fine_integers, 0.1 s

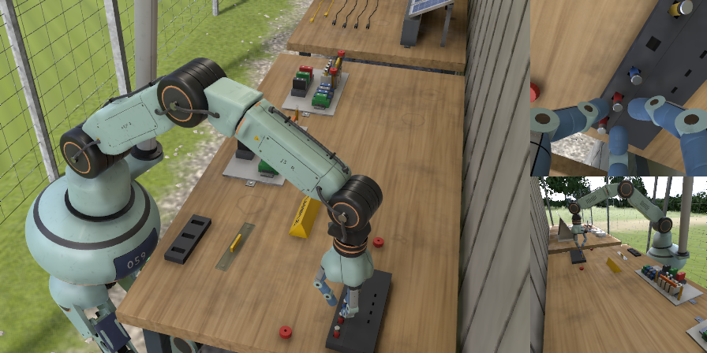R 596 27 72, 0 0 -100, 96 28 0, 21, tips 0 -18 146, 16 9 146, -16 9 147. Base. Camera 895 -664 935, -46 65 -60, 82 57 0
59576,2735,7249,-18872,-25082,-31,2070,0,-1827,14648,1571,926,14634,-1611,917,14656,0,0,0

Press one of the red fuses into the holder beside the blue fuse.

59791,2394,7272,-18908,-25122,-22,2047,0,-1816,14646,1660,962,14637,-1658,969,14670,-1,8,0
